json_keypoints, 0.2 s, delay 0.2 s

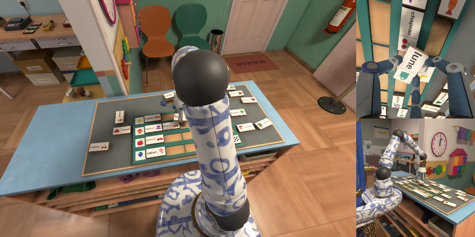R 492 33 73, 0 1 -100, 95 -30 -1, 48, tips 0 -38 147, 25 15 145, -25 16 145. Base. Camera 14 138 663, 61 -11 -79, -18 -98 0
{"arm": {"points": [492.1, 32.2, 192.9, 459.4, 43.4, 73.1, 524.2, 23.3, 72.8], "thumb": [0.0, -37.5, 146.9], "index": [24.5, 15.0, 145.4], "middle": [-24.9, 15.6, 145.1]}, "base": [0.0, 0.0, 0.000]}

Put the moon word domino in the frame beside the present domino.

{"arm": {"points": [533.0, -63.2, 181.4, 507.1, -61.6, 61.3, 559.7, -64.0, 61.5], "thumb": [0.0, -23.2, 143.3], "index": [24.5, 6.0, 143.4], "middle": [-23.9, 5.6, 143.1]}, "base": [0.0, -0.1, 0.000]}
